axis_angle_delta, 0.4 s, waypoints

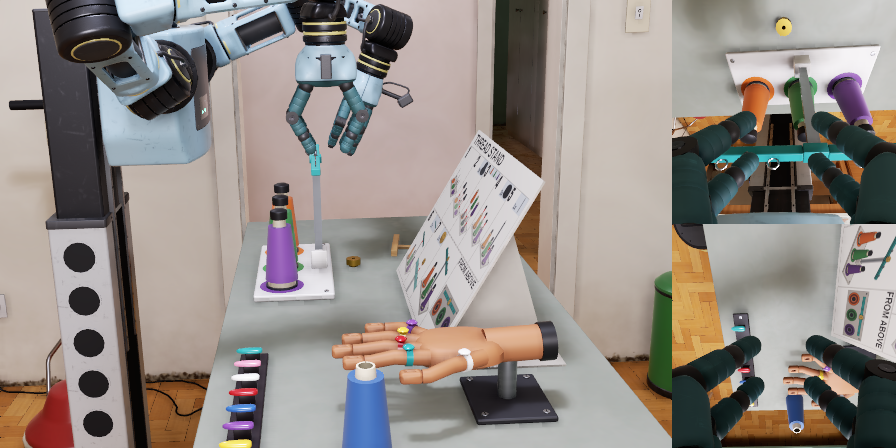R 338 -419 309, 0 0 -100, 100 -2 0, 32, tips 18 -24 131, 19 24 131, -19 24 131, -19 -24 131. L 376 -40 243, -39 3 -92, -7 -100 0, 40, tips 19 28 131, 19 -28 131, -19 -28 131, -19 28 131. Base. Camera 307 -1563 510, 3 96 -27, 100 -4 -3

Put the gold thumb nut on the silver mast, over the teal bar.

right position: 0.0 0.0 0.0; gripper: 3.2; thumb: 0.0 0.0 0.0; index: 0.0 0.1 0.0; middle: 0.0 0.1 0.0; ring: 0.0 0.0 0.0
left position: 0.0 0.0 -17.3; rotation: -0.01 0.25 0.97 8.5; gripper: 4.0; thumb: 0.0 0.0 0.0; index: 0.0 -0.1 0.0; middle: 0.0 -0.1 0.0; ring: 0.0 0.1 0.0
